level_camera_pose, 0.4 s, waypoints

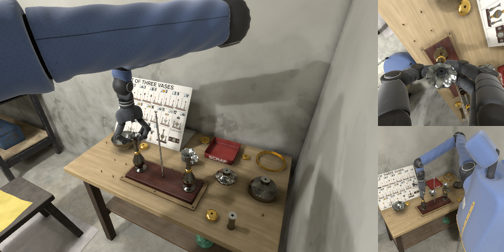R -258 573 774, 1 100 0, 86 -1 51, 17, tips 0 -22 159, 15 15 160, -15 18 161. Base. Camera 1493, -1 54 84, 100 2 0
R435643444501600500586499551017t500500500i500500500m500500500 B500500500

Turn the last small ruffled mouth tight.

R436643444501600499597499475001t500507497i500496498m500493497
